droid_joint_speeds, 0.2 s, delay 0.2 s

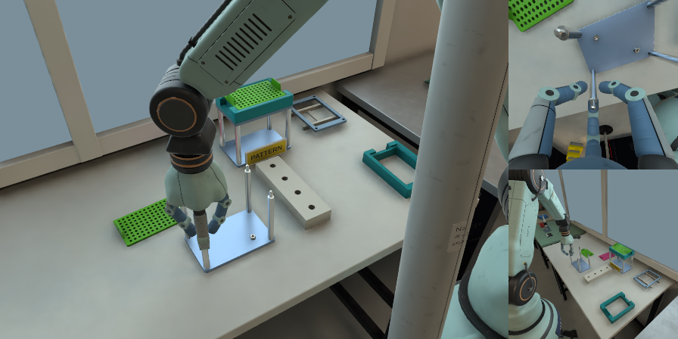R joints -62 24 111 -11 43 -167, 207 404 99, 1 0 -100, -55 -84 0, 21, tips 0 -19 147, 16 9 147, -16 9 146. Torso joints 272. Base. Camera -291 432 634, 75 -18 -64, -25 -97 -2

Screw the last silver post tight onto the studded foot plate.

[0.00, 0.00, 0.00, 0.00, 0.00, 0.09, 0.94, 0.000, -0.001, -0.005, -0.002, -0.002, -0.004, 0.013, -0.011, 0.001, 0.000, 0.000, 0.000, 0.00]
